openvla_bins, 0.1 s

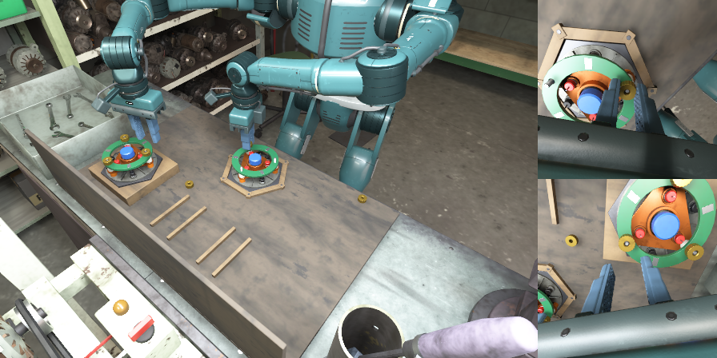R -294 -106 826, 0 70 71, -95 -22 22, 33. L -55 -98 900, 0 69 72, 30 -69 66, 18. Base. Camera 650, 0 -70 -71

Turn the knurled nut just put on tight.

128 128 128 128 128 128 76 128 128 128 127 100 98 73 128 128 128
